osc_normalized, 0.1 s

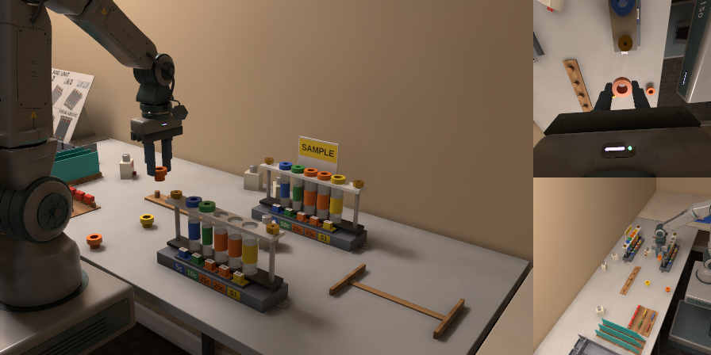R 398 48 201, 0 1 -100, -100 4 0, 34. Base. Camera -361 -819 582, 76 56 -33, 60 -80 2

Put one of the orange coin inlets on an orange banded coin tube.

[-0.014, -0.168, 0.026, 0.000, 0.000, 0.000, 0.55, 0.000, 0.000, 0.000]
